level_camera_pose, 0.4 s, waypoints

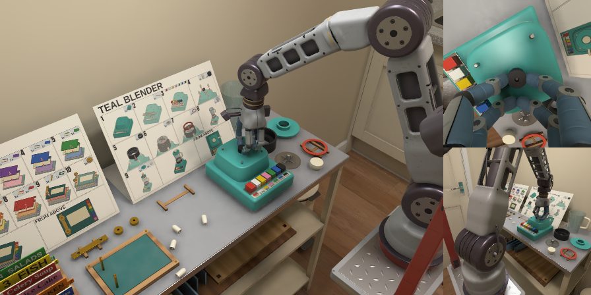R 100 808 999, -2 100 0, -30 -1 95, 21, tips 18 -18 147, 18 19 147, -18 6 142, -18 -8 143. Base. Camera 924, 2 63 77, 100 -2 0
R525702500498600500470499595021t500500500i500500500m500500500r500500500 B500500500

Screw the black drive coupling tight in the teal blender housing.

R525702497499600501526499597007t500512496i500483494m500497499r500502499
